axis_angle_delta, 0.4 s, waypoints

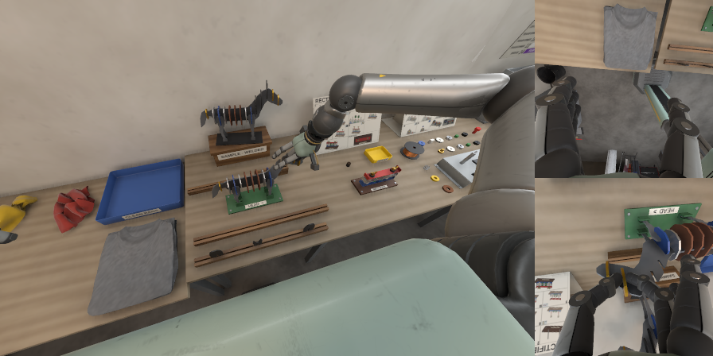R 542 -252 248, 32 13 -94, -3 99 13, 2, tips 0 -10 144, 23 85 143, 0 9 146, -23 78 145. L 340 445 460, 0 0 -100, 0 -100 0, 126, tips 0 76 145, 23 -74 147, 0 -74 147, -23 -74 147. Base. Head -16 53. Camera 125 -20 754, 57 -17 -80, -28 -96 0

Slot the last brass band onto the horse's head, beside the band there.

right position: 0.0 0.0 0.4; gripper: 1.9; thumb: 0.0 -0.9 0.0; index: 0.0 0.8 -0.6; middle: 0.0 0.8 0.0; ring: 0.0 1.5 -0.8
left position: 0.0 0.0 0.0; rotation: -0.18 0.98 0.06 0.1
base: 0.0 0.0 0.0
head: 0.2 0.0
